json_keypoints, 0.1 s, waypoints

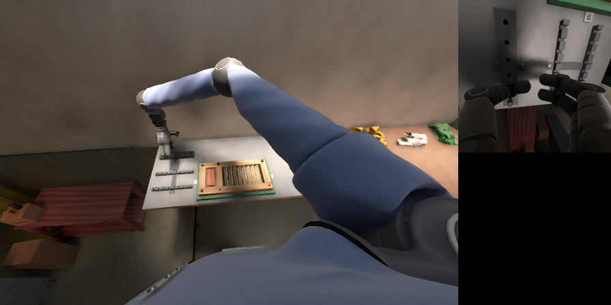R 802 176 92, -20 3 -98, -96 17 21, 13, tips 0 -18 159, 15 17 160, -15 17 160. Base. Head -15 50. Camera 134 -22 839, 61 -16 -78, -26 -97 0
{"arm": {"points": [827.0, 171.7, 209.9, 818.3, 173.0, 89.1, 786.7, 178.7, 95.9], "thumb": [0.0, -18.2, 158.7], "index": [15.2, 17.0, 159.7], "middle": [-15.2, 17.0, 159.7]}, "base": [0.0, 0.0, 0.000], "head": [-0.264, 0.881]}

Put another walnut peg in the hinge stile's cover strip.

{"arm": {"points": [873.7, 200.0, 196.2, 872.4, 199.8, 75.1, 840.3, 205.6, 79.9], "thumb": [0.0, -18.4, 158.8], "index": [15.2, 17.6, 159.7], "middle": [-15.2, 17.3, 159.9]}, "base": [0.0, -0.1, -0.001], "head": [-0.257, 0.884]}
